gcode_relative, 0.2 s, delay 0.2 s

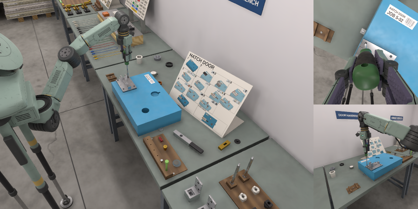R 768 289 261, 0 0 -100, 46 -89 0, 31. Base. Camera 349 -979 1042, 33 67 -67, 89 -45 0

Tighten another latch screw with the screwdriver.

G91 G1 X0.0 Y0.0 Z0.0 A-0.2 B0.6 C-8.4 S1.1
